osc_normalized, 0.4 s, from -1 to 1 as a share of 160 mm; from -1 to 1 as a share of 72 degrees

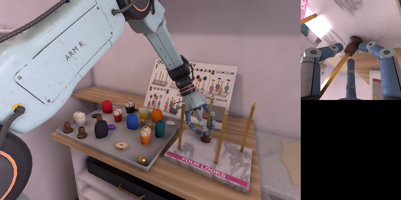R 433 -385 60, -30 -47 -83, 95 -10 -28, 38, tips 0 -27 146, 24 13 146, -23 14 146. Base. Camera -143 -244 385, 93 11 -36, 13 -99 3

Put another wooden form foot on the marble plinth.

[0.092, 0.418, 0.209, 0.030, -0.051, -0.053, 0.43, 0.000, 0.000, 0.000, 0.000, 0.000, 0.000, 0.000, 0.000, 0.000, 0.000, 0.000, 0.000]
